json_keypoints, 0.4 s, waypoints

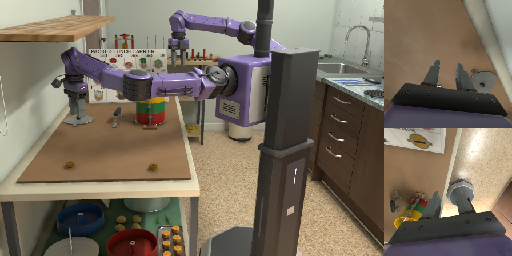R 555 32 233, 0 0 -100, -18 -98 0, 39. L 434 615 107, 0 0 -100, 99 16 0, 40. Base. Camera -916 1143 536, 73 -60 -33, -63 -78 2
{"right": {"points": [555.2, 31.5, 352.6, 560.8, 61.2, 232.7, 550.1, 2.8, 232.4]}, "left": {"points": [434.0, 615.5, 226.8, 463.8, 620.1, 106.8, 404.8, 610.5, 106.7]}, "base": [0.0, 0.0, 0.000]}

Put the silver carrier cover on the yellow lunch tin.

{"right": {"points": [554.7, 31.1, 353.3, 560.3, 60.7, 233.4, 549.7, 2.3, 233.2]}, "left": {"points": [433.6, 615.3, 227.0, 463.5, 620.0, 107.1, 404.6, 610.4, 106.9]}, "base": [0.0, 0.0, -0.208]}
